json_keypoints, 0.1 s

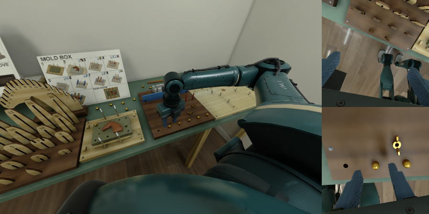R 350 -245 41, 0 -1 -100, -2 -100 1, 42. L 438 325 298, 0 0 -100, 0 -100 0, 110. Base. Head -31 43. Camera 100 -43 436, 62 -38 -68, -52 -85 0
{"right": {"points": [349.4, -243.9, 160.7, 350.4, -213.6, 40.5, 349.2, -275.9, 40.9]}, "left": {"points": [437.7, 324.7, 417.9, 437.8, 259.7, 298.0, 437.7, 389.7, 297.9]}, "base": [0.0, 0.0, 0.000], "head": [-0.549, 0.750]}

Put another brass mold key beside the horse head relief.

{"right": {"points": [350.1, -244.0, 157.3, 351.0, -213.8, 37.0, 349.8, -276.1, 37.5]}, "left": {"points": [437.9, 324.7, 417.7, 438.0, 259.7, 297.7, 437.9, 389.7, 297.7]}, "base": [-0.1, -0.2, 0.000], "head": [-0.548, 0.750]}
